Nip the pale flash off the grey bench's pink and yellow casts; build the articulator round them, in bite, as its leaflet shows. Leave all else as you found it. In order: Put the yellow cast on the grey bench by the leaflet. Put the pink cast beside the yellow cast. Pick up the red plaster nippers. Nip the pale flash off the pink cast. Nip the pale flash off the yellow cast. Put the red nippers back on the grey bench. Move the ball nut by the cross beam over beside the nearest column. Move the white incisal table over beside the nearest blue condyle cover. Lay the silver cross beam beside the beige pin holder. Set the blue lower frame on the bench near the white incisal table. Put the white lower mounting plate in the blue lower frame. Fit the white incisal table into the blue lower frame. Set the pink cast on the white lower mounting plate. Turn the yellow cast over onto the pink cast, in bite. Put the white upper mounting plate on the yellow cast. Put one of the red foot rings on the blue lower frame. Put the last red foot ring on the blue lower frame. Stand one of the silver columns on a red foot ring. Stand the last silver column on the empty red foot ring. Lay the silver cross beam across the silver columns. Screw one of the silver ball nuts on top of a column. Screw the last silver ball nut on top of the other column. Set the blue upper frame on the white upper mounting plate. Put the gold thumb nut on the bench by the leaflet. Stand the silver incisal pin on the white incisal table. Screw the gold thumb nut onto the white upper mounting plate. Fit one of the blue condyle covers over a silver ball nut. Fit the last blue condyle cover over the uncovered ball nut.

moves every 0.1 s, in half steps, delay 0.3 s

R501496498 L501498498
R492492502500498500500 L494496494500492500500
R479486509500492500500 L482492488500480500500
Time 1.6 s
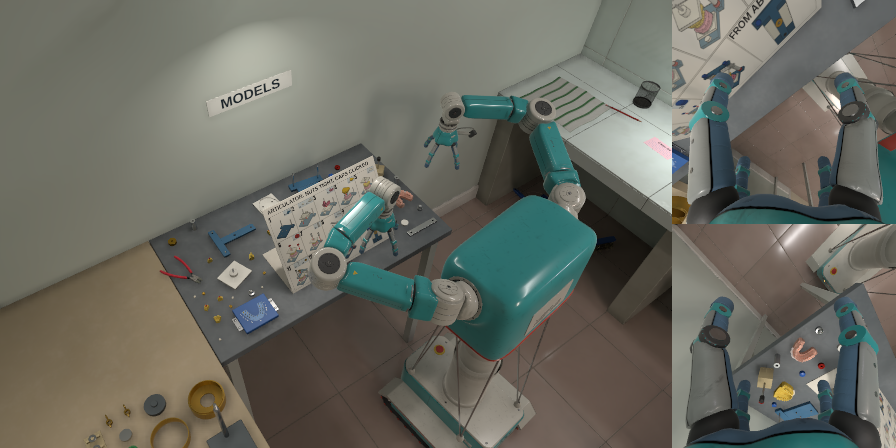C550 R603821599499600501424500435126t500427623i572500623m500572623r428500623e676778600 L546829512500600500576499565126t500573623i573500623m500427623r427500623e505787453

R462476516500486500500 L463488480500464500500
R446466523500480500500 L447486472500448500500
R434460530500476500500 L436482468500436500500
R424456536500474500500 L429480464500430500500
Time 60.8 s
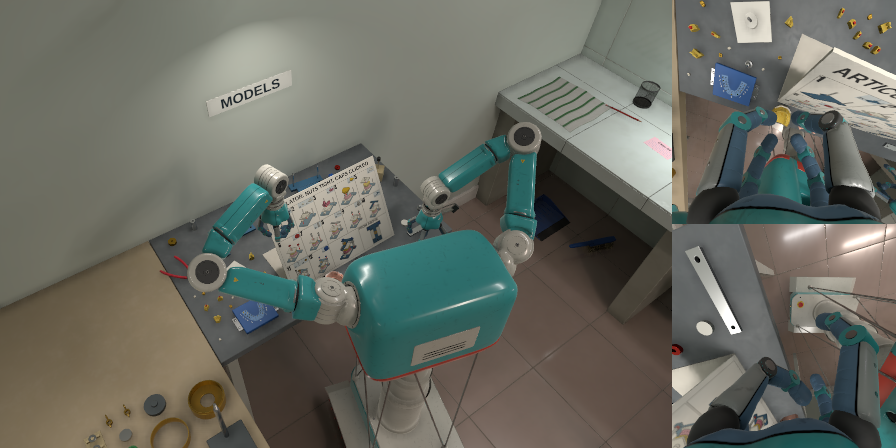C550 R585844527500600500456500410019t500523584i552500624m500556623r448500623e647759547 L468806499500600500481500598026t500520623i520500623m500480623r480500623e430775442

L434518501500506500500
L425526500500508500500
Rt500500501 L418534508502510501500
R502498501500502500500 L415542515500512500500
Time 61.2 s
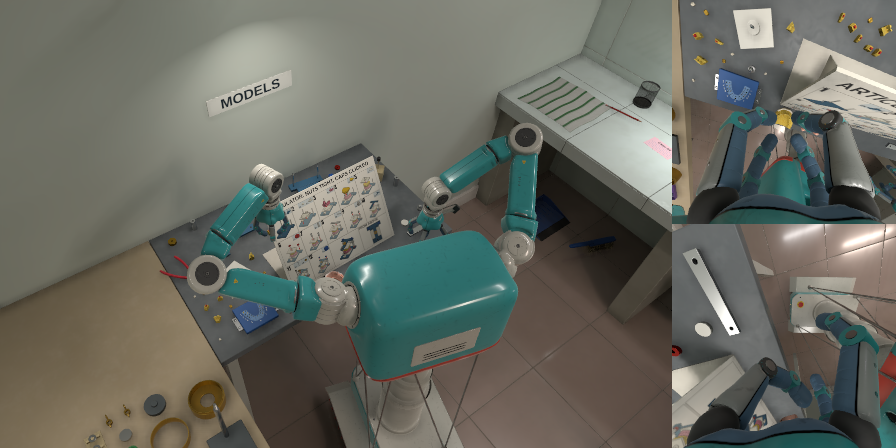C550 R585845527500600500456500410019t500523583i552500624m500556623r448500623e648759546 L463806499500600499483500599026t500520623i520500623m500480623r480500623e430776439

R502498501t500500502 L414544513500512500500
Rt500500502 L416542509502512501500
Rt500500501 L418542506502510501500
Rt500500498 L418544508500510500500
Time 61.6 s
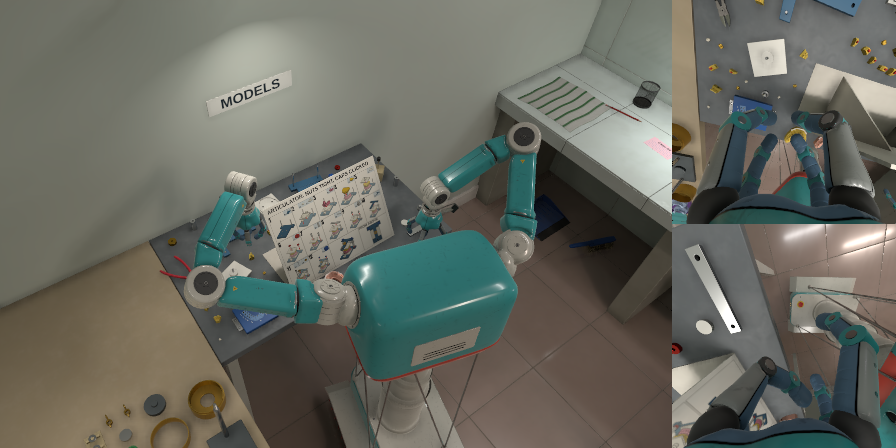C550 R585844527500600500456500410019t500523583i552500624m500556623r448500623e647759547 L445814501500600499490501600026t500520623i520500623m500480623r480500623e429778433

L417548510499512502500
Rt500499498 L418548508501512503500
L419548506502510501500
L419550506500510500500
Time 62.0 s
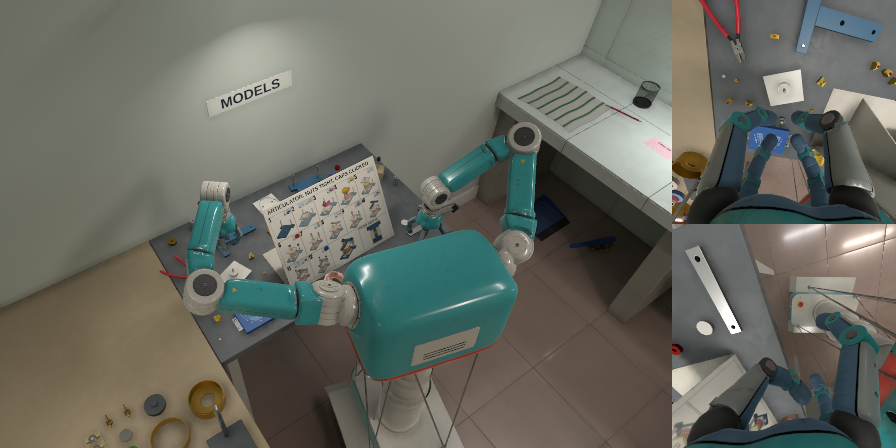C550 R585844527500600500456500410019t500523584i552500624m500556623r448500623e647759547 L427824503501600500498500600026t500520623i520500623m500480623r480500623e429781431

R501498498t500500501 L421552507500510500500
L430550508502510501500
Rt500501502 L443544505502508501500
L456534501499506502500e499514522
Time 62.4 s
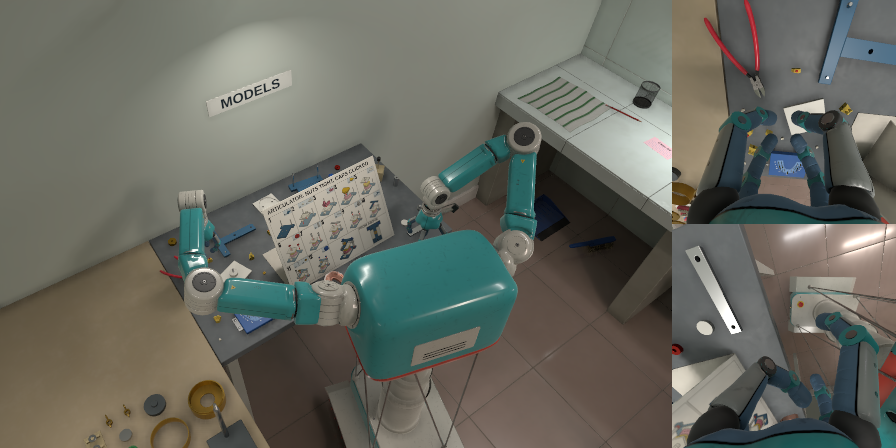C550 R585844527500600500456500410020t500523582i552500624m500556623r448500623e647759547 L408835505500600500506500600026t500520623i520500623m500480623r480500623e427786435

L470526502500506500500
Rt500500498 L485518503502504501500
Rt500499498 L494512499
L498504499
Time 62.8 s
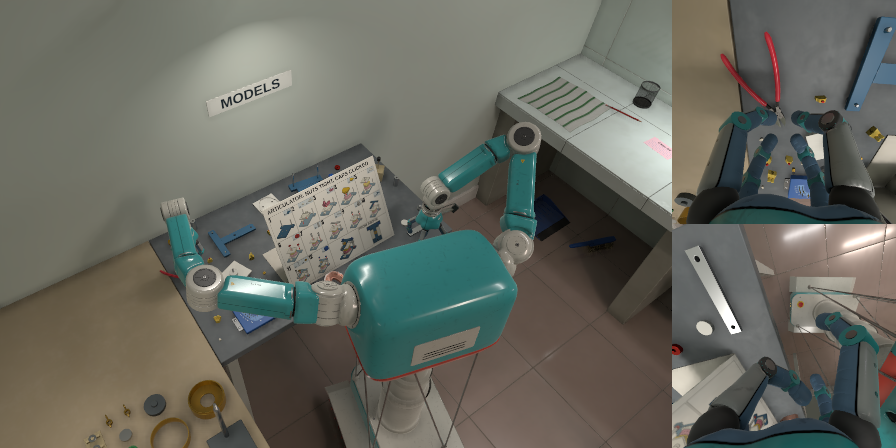C550 R585844527500600500456500410019t500523584i552500624m500556623r448500623e647759547 L395846507500600500512500599026t500520623i520500623m500480623r480500623e427791441

hold
hold
Rt500500501
hold
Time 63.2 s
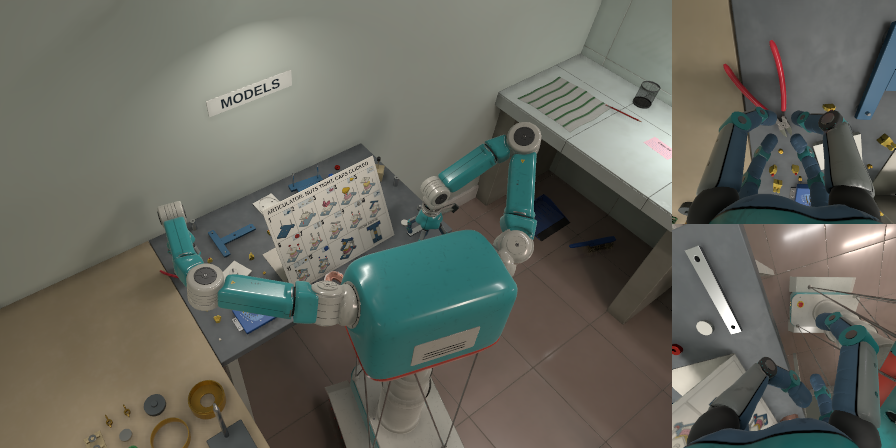C550 R585844527500600500456500410020t500523582i552500624m500556623r448500623e647759547 L393849507500600500514500599026t500520623i520500623m500480623r480500623e427792443

Rt500501501
Rt500501502
Rt500501501
Rt500500499
Rt500499498 L497506501
L494516506
